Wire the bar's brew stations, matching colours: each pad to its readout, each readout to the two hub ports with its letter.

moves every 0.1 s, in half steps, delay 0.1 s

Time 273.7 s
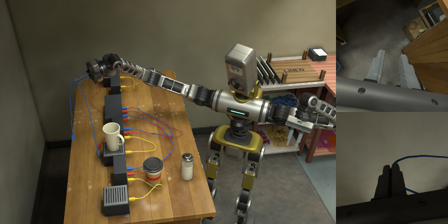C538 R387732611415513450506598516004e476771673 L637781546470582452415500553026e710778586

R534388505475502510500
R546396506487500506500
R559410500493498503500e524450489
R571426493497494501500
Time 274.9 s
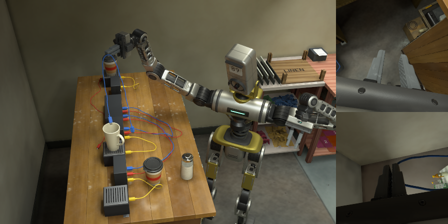C538 R438696600454500411500600500004e480762673 L637781546470582452415500553026e710778586

R568506472500438500500
R562510473500438500500
R558524476500440500500
R556538476500442500500
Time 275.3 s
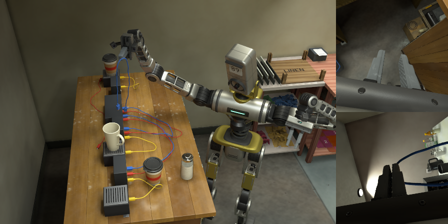C538 R450698595493500400500600500004e479763669 L637781546470582452415500553026e710778586

R549554479500444500500
R543564480500448500500
R535564487500458500500
R527556491500466500500
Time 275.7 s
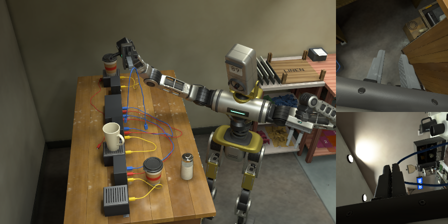C538 R460710590532500405500600500004e476771666 L637781546470582452415500553026e710778586

R518540495500476500500
R512526496500486500500
R507512497
hold
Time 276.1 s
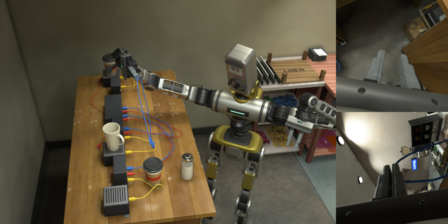C538 R464718589547499412500600499004e474774666 L637781546470582452415500553026e710778586

R500500500
hold
hold
B500500496
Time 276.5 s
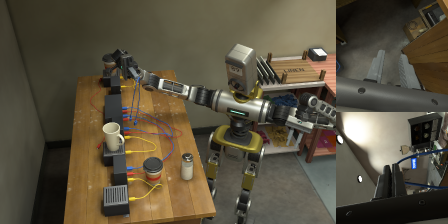C538 R464718589547500411500600499004e474774666 L637781546470582452415500553026e710778586

B500500489
B500500479
R498500503 B500500469
L497500501 B500500461
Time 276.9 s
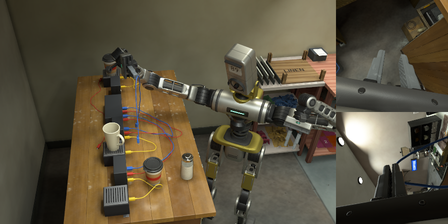C538 R461718595542500409500600499004e475774674 L632781545468582453418500557026e706778579

B500500453
B500500445
R499500502 B500500438
B500500433
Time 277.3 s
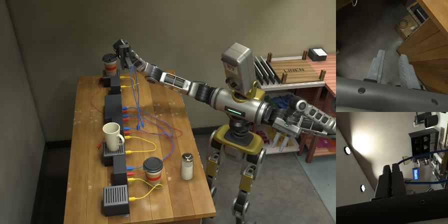C538 R454718618528500404499600499004e480775694 L614781542461582459428500569026e691778563

B500500429
B500500425
L498500499 B500500422
B500500420
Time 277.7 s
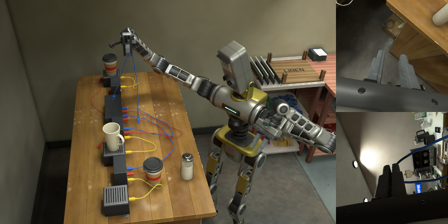C538 R449718656503500400499600500004e492775721 L585781542452582470447500585026e668778545

B500500420
R502500501 B500500421
B500500424
B500500427
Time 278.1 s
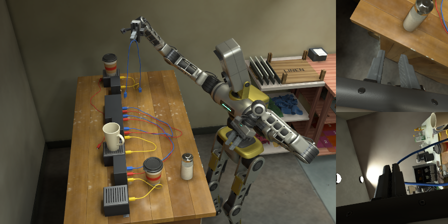C538 R453719689481500402499600500004e511775746 L560781548446582481467500594026e639778532

B500500431
B500500436
B500500442
L503500499 B500500449
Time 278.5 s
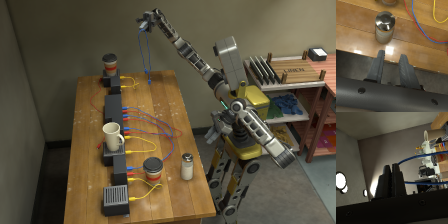C538 R463719719461500408499600500004e531775762 L539781559444582492487500599026e614778527

R499500497 B500500457
B500500466
B500500475
R498498499 B500500484
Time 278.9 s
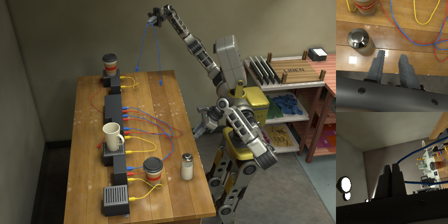C538 R472719737450500414499600500004e543775769 L527781568443582500500500600026e600778527

R498498496 L501500498
hold
hold
hold
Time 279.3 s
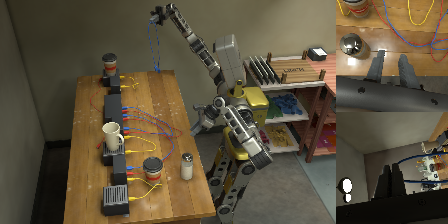C538 R473718738449500414499600500004e544774769 L527781569443582501501500600026e599778527

hold
R501508491
R503516481
R507532467
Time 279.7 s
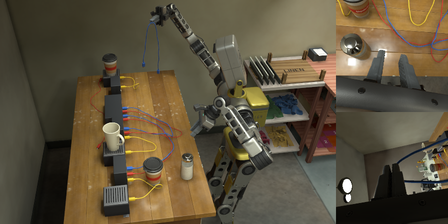C538 R473720736449500414499600500004e545776771 L527781569443582501501500600026e598778527

R509546453
R512560437
R514572423
R515578417501500498500
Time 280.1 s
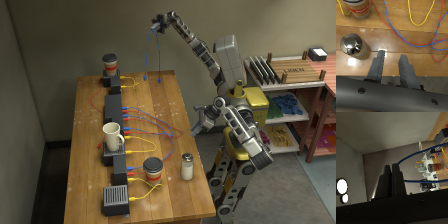C538 R475731725448499414499600500004e552786777 L527781569443582501501500600026e598778527

R516580415
R515582414500500500500
R513582416
R513584416
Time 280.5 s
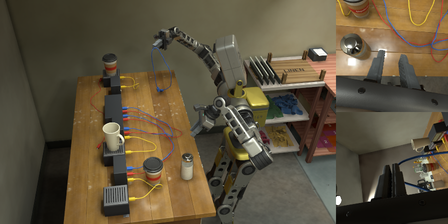C538 R478751704448500415500600500004e559792780 L527781569443582501501500600026e598778527

R513584416
R514584419504498500500
R514582419509498501500
R512580418519496503500
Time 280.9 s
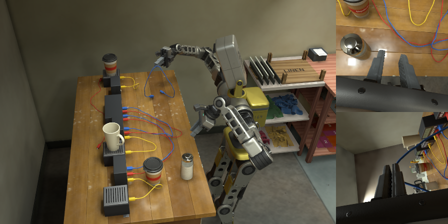C538 R481769685449502414499600503004e558794780 L527781569443582500501500600026e598778527

R511576419532494506500
R512574422544492509500e445474474
R513574425555490511500e436464466
R511570427560488514500e428460456
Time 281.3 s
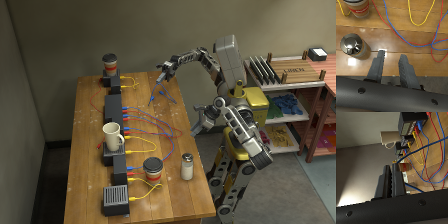C538 R484786668453526416492594534004e546789774 L527781569443582500501500600026e598778527

R510572425561488516500e420454439
R511572424562488518500e419448427
R513572425564488519500
R511570427561488520500
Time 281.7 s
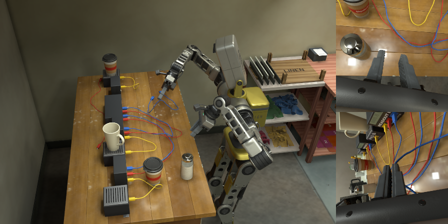C538 R487800653455554428478571567004e528778758 L527781569443582500501500600026e598778527

R510568428556488520500
R512562434551490521500
R511554443545492519500e463458388
R510544452538492515500e477466399
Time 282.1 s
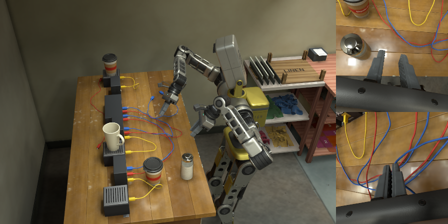C538 R489814638450572451463533587004e516769734 L527781569443582500501500600026e598778527

R509536460530492512500e486478415
R505528470522494510500
R505522477516496508500
R503514485511498505500
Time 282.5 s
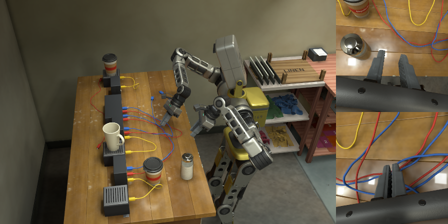C538 R490822630446576465457510590004e514765718 L527781569443582500501500600026e598778527

R501508491508498503500
R500504496
hold
hold
